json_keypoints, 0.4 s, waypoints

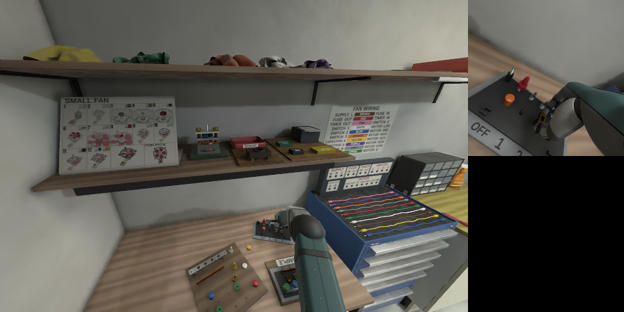R 772 -135 52, 1 4 -100, 96 -27 0, 11, tips 15 29 124, 15 65 125, 7 45 63. Base. Camera 33 169 872, 92 -4 -39, -4 -100 0
{"arm": {"points": [770.5, -140.4, 171.7, 757.1, -130.8, 51.8, 787.1, -139.3, 51.9], "thumb": [15.1, 28.5, 123.9], "index": [15.0, 64.6, 125.2], "middle": [6.9, 44.8, 62.7]}, "base": [0.0, 0.0, 0.000]}

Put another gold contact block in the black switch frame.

{"arm": {"points": [769.9, -138.8, 154.5, 761.9, -130.6, 34.7, 781.2, -136.0, 34.7], "thumb": [15.9, 38.5, 121.2], "index": [16.3, 54.3, 122.5], "middle": [6.9, 44.9, 62.8]}, "base": [0.2, 0.0, 0.000]}
